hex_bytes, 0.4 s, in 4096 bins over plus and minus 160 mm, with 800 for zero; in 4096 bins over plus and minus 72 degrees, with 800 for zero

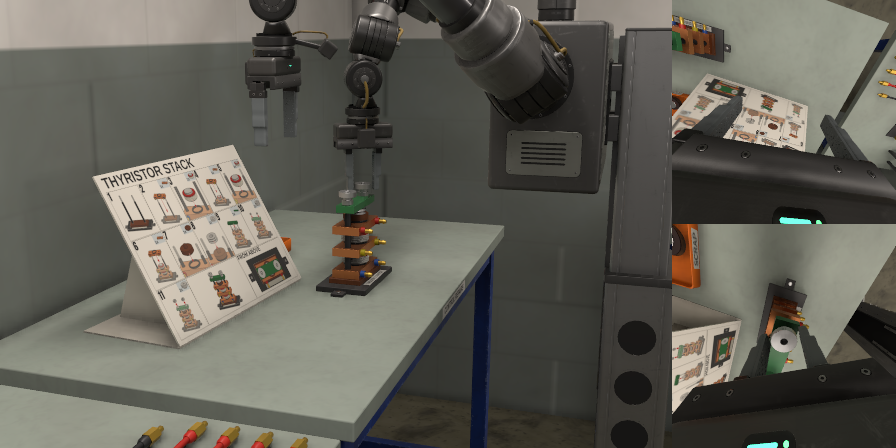R 52 298 1692, 0 100 0, 98 0 18, 41. L -96 159 1365, 0 100 0, -32 0 -95, 110. Base. Camera 487, 0 22 98, 100 0 0

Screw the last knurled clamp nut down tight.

7FB7FF8037FE8052E9A14800800800800800800000800800800
